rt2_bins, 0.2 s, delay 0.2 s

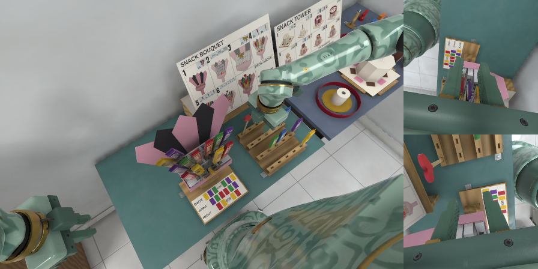R 365 -213 286, 0 -4 -100, -100 0 0, 34. L 358 312 437, 1 -18 -98, 100 -1 1, 22. Base. Camera 190 105 905, 38 -21 -90, -58 -82 -5

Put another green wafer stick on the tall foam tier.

0 118 108 98 133 128 126 176 128 128 128 128 128 128 205 128 128 128
